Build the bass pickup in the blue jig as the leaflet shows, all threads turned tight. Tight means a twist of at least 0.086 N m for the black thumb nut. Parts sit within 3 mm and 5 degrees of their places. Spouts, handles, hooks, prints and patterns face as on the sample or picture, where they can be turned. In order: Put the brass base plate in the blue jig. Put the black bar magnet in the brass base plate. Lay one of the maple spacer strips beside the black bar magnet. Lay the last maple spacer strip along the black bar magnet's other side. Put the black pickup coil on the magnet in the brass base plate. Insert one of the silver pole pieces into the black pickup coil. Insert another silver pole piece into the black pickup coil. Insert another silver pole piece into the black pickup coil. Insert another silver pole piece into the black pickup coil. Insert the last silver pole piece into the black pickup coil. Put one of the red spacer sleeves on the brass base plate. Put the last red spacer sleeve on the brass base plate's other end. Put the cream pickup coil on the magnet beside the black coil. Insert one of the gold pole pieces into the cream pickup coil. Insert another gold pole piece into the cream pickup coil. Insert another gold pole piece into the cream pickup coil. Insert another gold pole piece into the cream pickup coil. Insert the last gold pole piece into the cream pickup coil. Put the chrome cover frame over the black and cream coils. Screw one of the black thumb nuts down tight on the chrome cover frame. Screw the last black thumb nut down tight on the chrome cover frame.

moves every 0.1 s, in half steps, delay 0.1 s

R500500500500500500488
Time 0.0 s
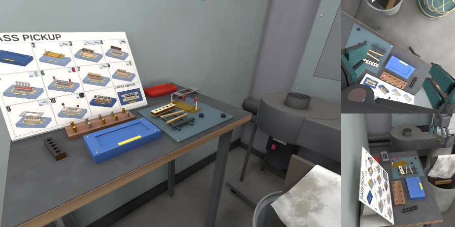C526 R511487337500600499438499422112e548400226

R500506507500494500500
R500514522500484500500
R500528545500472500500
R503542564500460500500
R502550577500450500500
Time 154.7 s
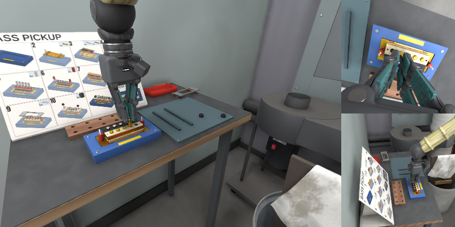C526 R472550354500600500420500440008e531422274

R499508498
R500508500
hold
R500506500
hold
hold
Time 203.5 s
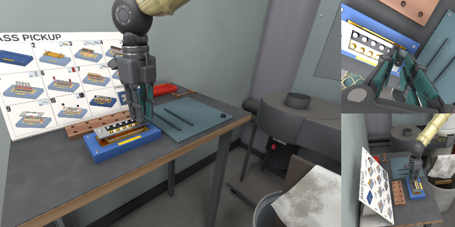C526 R481551359500600500563500578020e583441323

hold
hold
hold
hold
R502500499502548499500
R502500499502596499500
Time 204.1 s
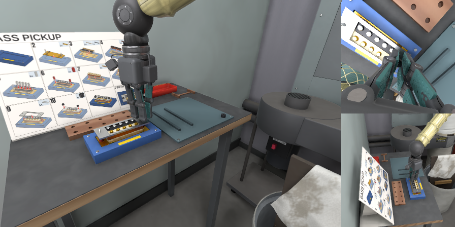C526 R481551359500600500555500584009e585443325

R502500499502614499500
R501500497502618499500
R502500499502620499500
R502502499502620499500
R502502499502618499500
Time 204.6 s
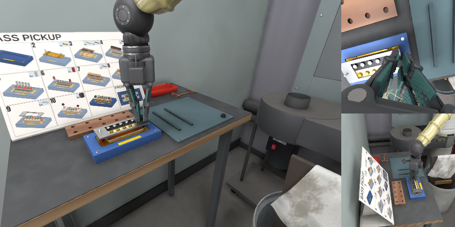C526 R481551359499600499600501497009e575432314

R500502500502618499500
R500500500502618499500
R500500500502618499500
R500500500502618499500
R500500500502616499500
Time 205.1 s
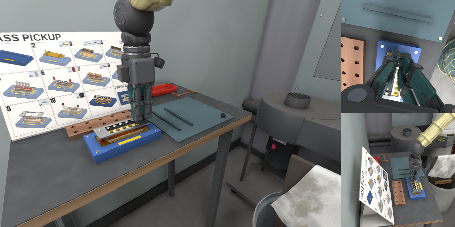C526 R481551359499600499541500409009e559423298

R500500500502616499500
R500500500502618499500
R500500500502618499500
R501500502502616499500e419510433
R501500502502616499500
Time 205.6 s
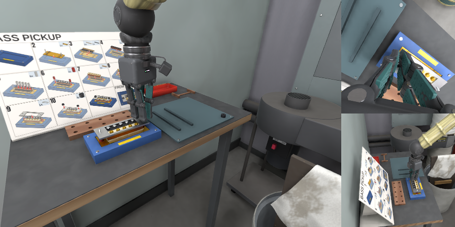C526 R481552359499600500435499424009e540421282

R501500502502616499500
R501500502502616499500
R501500502502616499500
R501500502502616499500
R502502503500616500500
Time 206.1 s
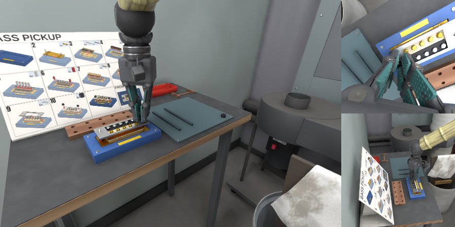C526 R481552359499600500403499524009e520427266

R501502502500616500500e432544453
R503500501502610499511
R501500502501572497500
R503502501499526498500
hold
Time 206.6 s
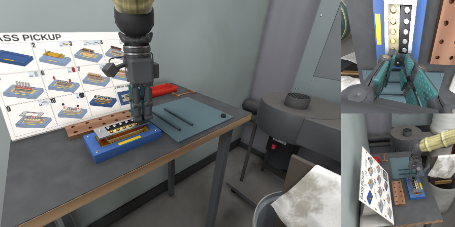C526 R481552359500600500466500594020e505436255

R502500499502494499500
R499498498502454499500
R499500498500408500500
R503500501499388498500
R500500500499384498500e557466542
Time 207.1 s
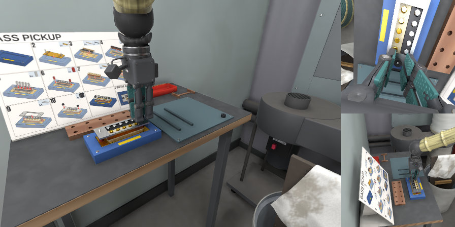C526 R481552359500600500437500578020e510433259

R496498498500382500500
R499498498500384500500
R502498499499384498500
R500498500499382498500
R499500498500384500500
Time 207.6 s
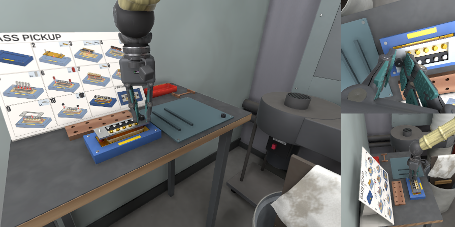C526 R481552359500600500403500477020e527424272

R501498497500384500500e566488555
R501498497499384498500
R499500498499384498500
R499500498497382499500
R500500500497384499500
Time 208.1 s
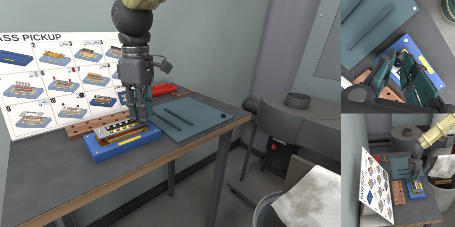C526 R481552359500600500478501402020e546421287

R500500500500384500500
R501500497500384500500
R501500497497384499500
R500500500497384499500
R501502502500384500500
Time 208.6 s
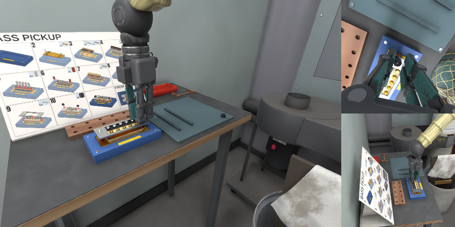C526 R481551359500600500578500438020e565426305

R502500499500384500500
R501498497497384499500
R500498500497384499500
R498500501498386501500
R499500498500390500480
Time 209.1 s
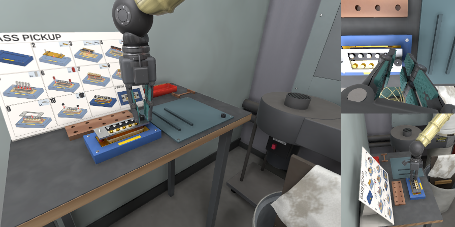C526 R481551359500600500590500543020e580437320

R501500497500426500500
R499498498500472500500
R500498500
R500498500500504500500
R502498499500540500500
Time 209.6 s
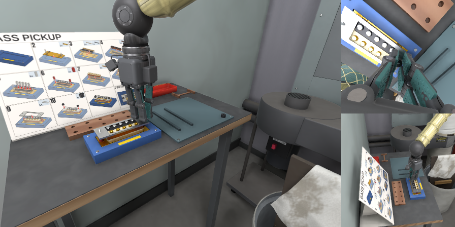C526 R481551359500600500555500584011e585443325

R501498497500584500500
R501500497502610499500
R501500497502618499500
R500500500502618499500
R500500500502618499500
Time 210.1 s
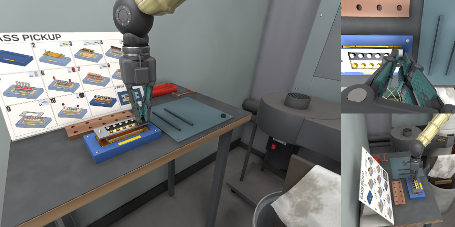C526 R481551359500600500597500524011e578435317

R500500500502618499500
R500500500502618499500
R500500500502616499500
R500500500502618499500
R500500500502618499500
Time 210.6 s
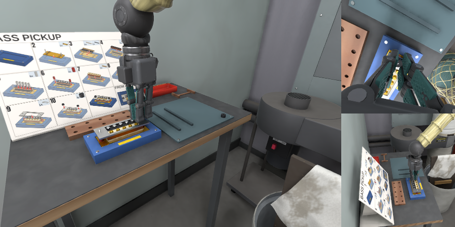C526 R481552359499600499564500423011e563425303

R500500500502616499500
R500498500502600499500
R500498500502578499500
R500498500502566499500
R500498500502564499500
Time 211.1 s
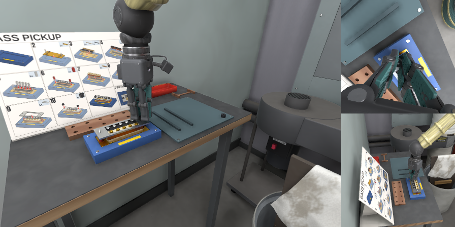C526 R481552359499600499471499404011e547421288

R501498502502564499500
R501498502502564499500e453504459
R501498502502562499500
R500498500502562499500
R500498500502562499500
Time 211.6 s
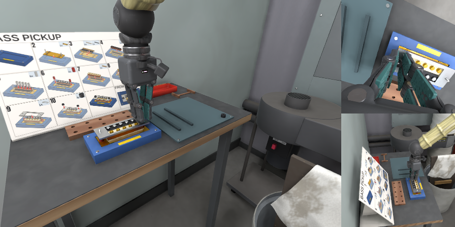C526 R481552359499600500421499438011e535422278

R503498501502562499500
R503498501502564499500
R503498501502564499500
R503500501500564500500
R503500501500562500500
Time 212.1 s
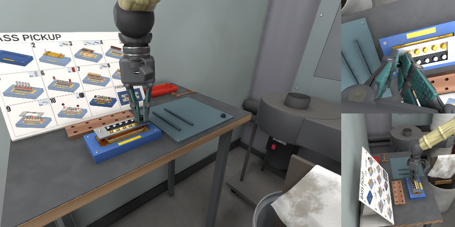C526 R481552359500600500400500495011e525425270

R503500501502550499500
R501500502502534499500
R500500500500484500500
hold
hold
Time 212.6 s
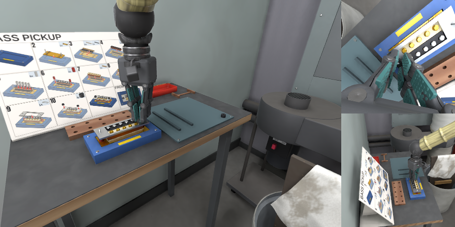C526 R481552359500600500403500525011e520427266

hold
hold
R502500499500514500500
R500500500500528500500
R500500500500522500500
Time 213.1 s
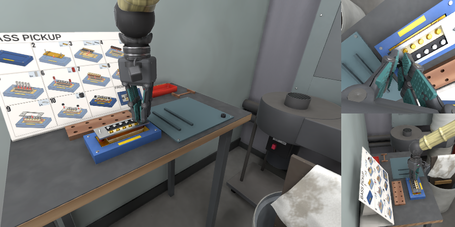C526 R481552359499600500403499524011e521427266

hold
hold
R500500500500502500510
R500500500500500500509
R500500500500500500500
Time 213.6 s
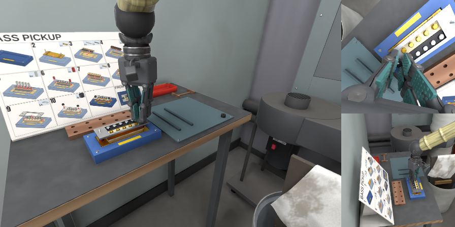C526 R481552359499600500406499533013e519427265

hold
R501496497
R501482497
R506468501500496500500
R531468511500472500500
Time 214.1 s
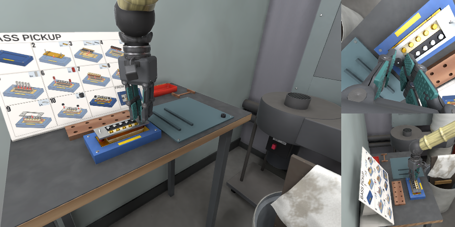C526 R481551359499600500406499533020e520427265

R560478523500446500516
R581490534500430500500
R589496536500422500500
R590498533499420498500
R591498535502418499500e599480558
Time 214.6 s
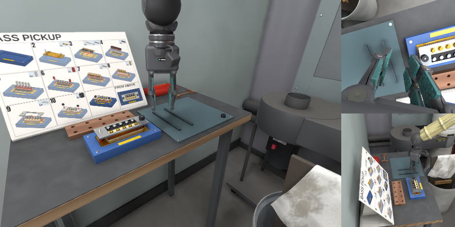C526 R498546365499600500401499483036e539418275

R591500535502418499500
R589500536500420500500
R589498536499420498500
R591500535501418497500
R590504533502418499500
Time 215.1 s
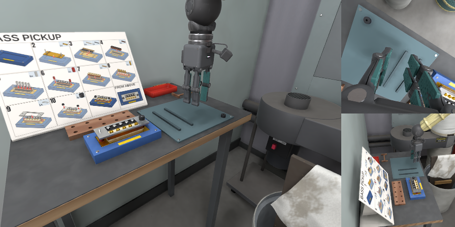C526 R522546375499600499442499419036e569414291

R587510532500422500500
R576528530499432498500
R561544525501444497500
R533546515502466499500
R512536504
